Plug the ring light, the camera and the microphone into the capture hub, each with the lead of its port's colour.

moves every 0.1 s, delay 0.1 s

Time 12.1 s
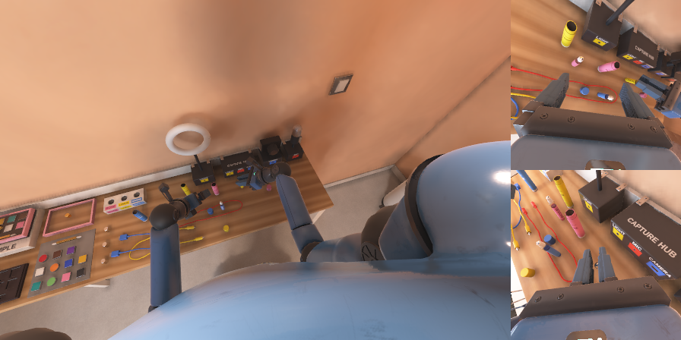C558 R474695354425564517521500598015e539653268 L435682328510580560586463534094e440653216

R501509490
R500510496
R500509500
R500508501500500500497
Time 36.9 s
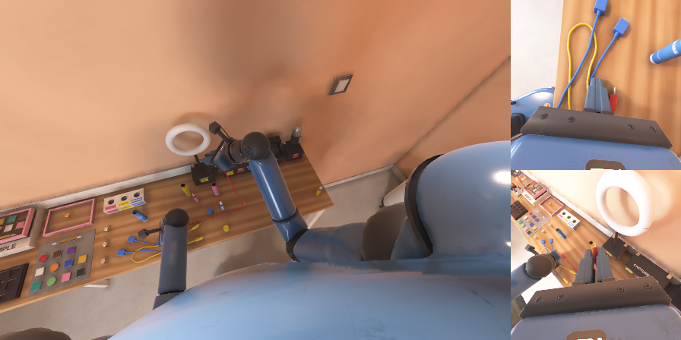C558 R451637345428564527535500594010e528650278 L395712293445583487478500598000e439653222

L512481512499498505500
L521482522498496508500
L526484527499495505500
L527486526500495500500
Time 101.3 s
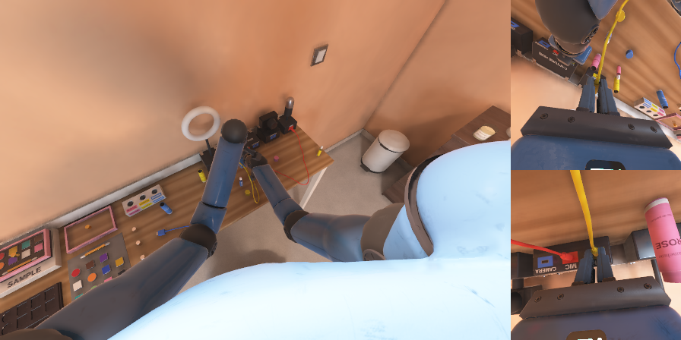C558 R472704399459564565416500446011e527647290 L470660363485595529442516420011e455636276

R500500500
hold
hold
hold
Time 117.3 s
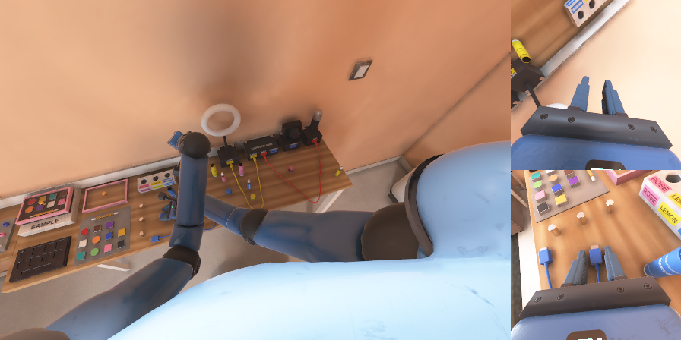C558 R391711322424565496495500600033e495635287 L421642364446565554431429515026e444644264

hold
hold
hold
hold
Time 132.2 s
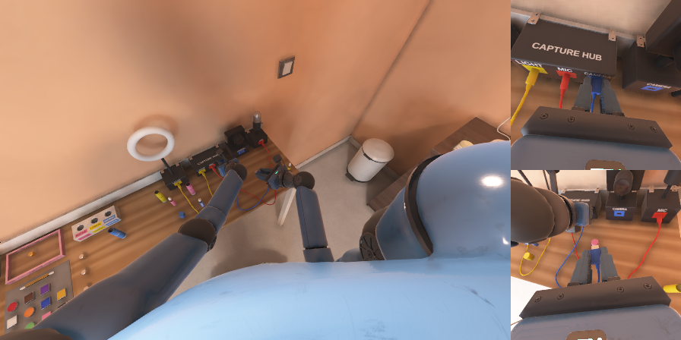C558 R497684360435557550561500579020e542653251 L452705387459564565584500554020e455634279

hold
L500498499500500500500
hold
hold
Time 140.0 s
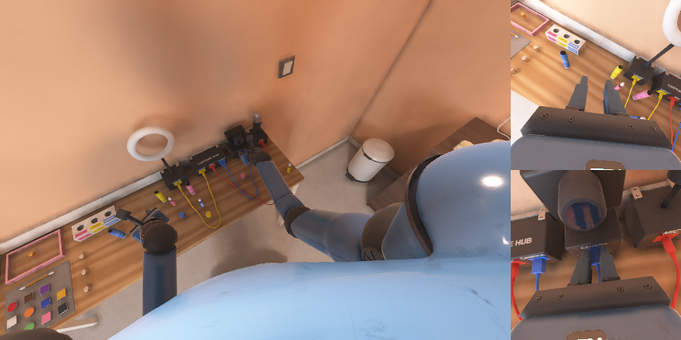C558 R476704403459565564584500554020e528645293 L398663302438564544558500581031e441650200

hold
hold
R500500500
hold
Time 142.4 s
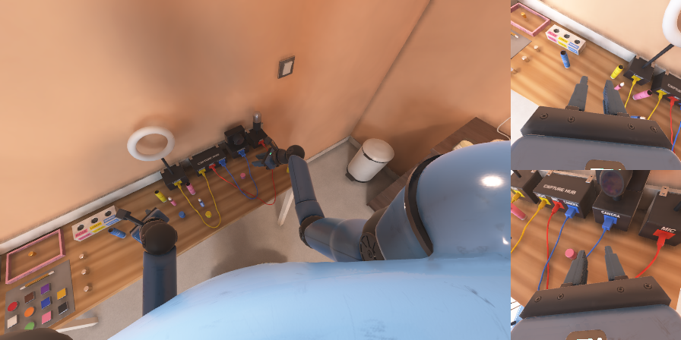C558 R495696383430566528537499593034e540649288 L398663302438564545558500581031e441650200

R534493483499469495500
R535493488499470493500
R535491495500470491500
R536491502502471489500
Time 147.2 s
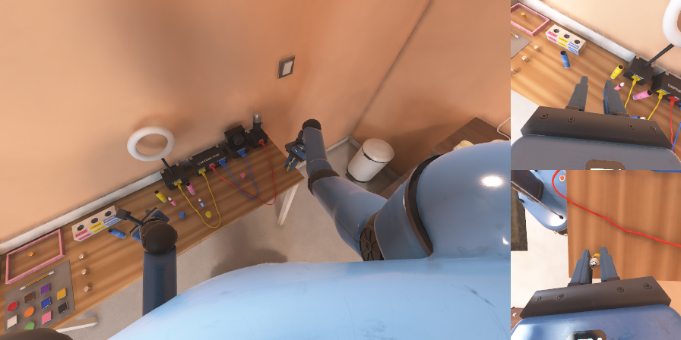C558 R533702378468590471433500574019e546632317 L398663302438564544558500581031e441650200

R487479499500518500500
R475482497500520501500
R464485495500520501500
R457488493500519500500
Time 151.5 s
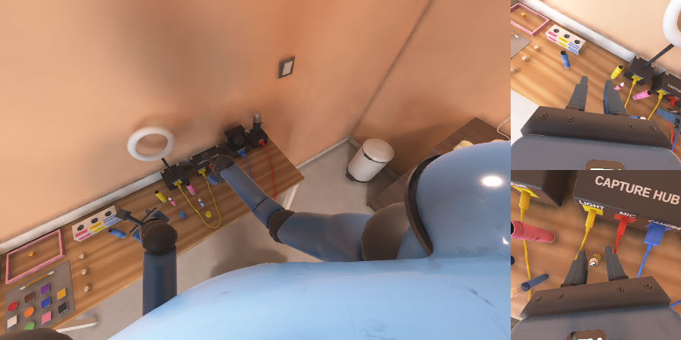C558 R442706364463590523552500585034e516644290 L398663302438564545558500581031e441650200

R500468499
R502459498501499502500
R507454492506498510500
R515455486510497517500
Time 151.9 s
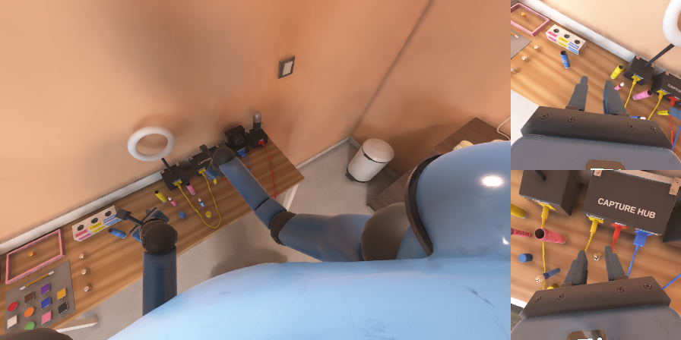C558 R443690363459588525551500586034e517645288 L398663302438564544558500581031e441650200

R527464484510498517500
R538474485507500513500
R542483489503502506500
R540489494500502501500
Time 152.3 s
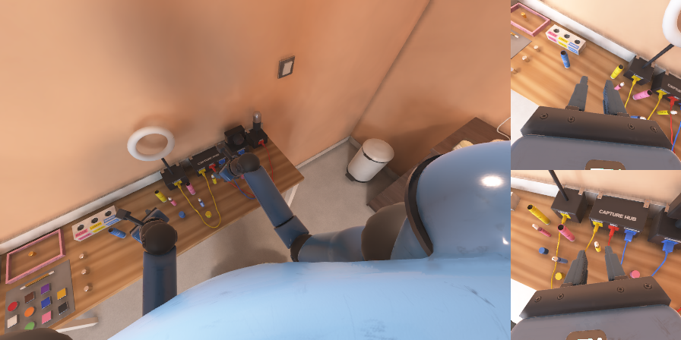C558 R456676357442574534550500586034e531652274 L398663302438564545558500581031e441650200

R531492497499502499500
R520493498500501499500
R510496499
hold
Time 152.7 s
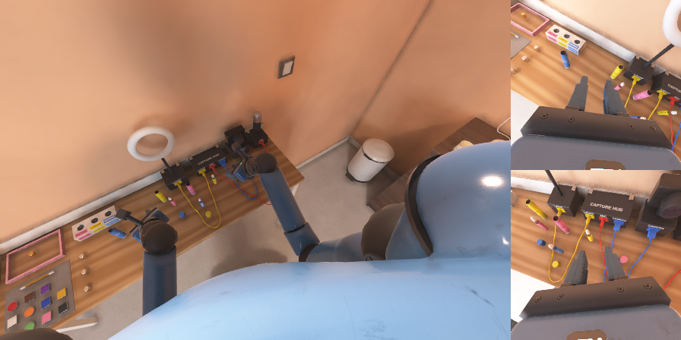C558 R468672355443574535552500585034e537653267 L398663302438564545558500581031e441650200

hold
R500500500
hold
hold
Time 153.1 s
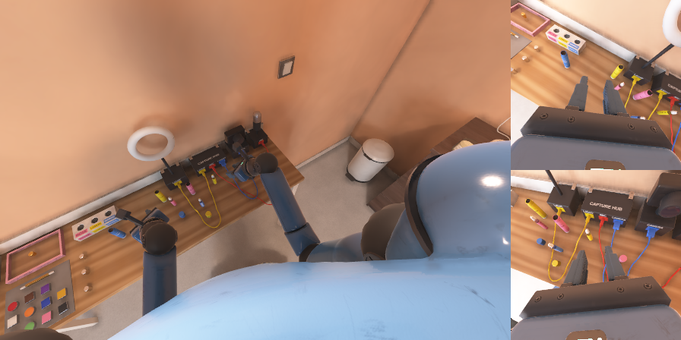C558 R468672355443574535552500585034e537653267 L398663302438564545558500581031e441650200

hold
hold
hold
hold
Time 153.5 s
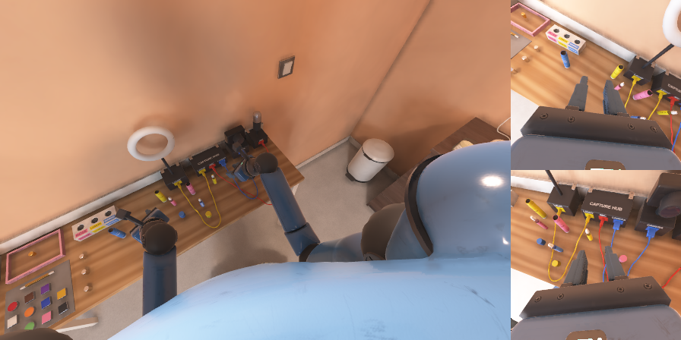C558 R468672355443574535552500585034e537653267 L398663302438564545558500581031e441650200

done
